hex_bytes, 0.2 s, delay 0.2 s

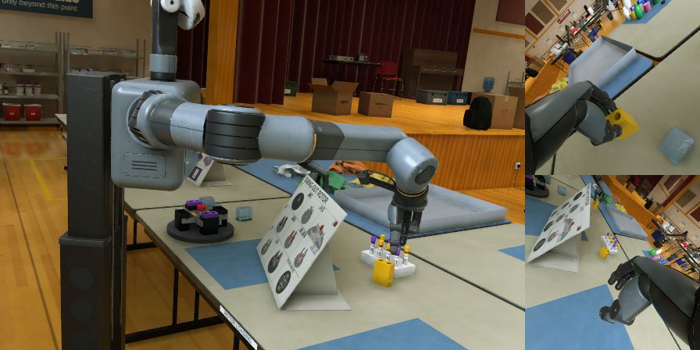R 316 364 1022, 0 100 0, 36 0 93, 45, tips 17 16 123, 26 78 124, 6 78 124, -13 40 66. L 247 493 1876, 0 100 0, -90 0 -44, 22, tips 16 -29 123, 25 -67 125, 6 -67 124, -13 -42 57. Base. Camera 1425, 2 23 97, 100 -8 0

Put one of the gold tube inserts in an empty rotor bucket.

8018098028008008008718008008008008008008008008008008008007F5807801800800800EC98008008008008008008008008008008008008028008F1
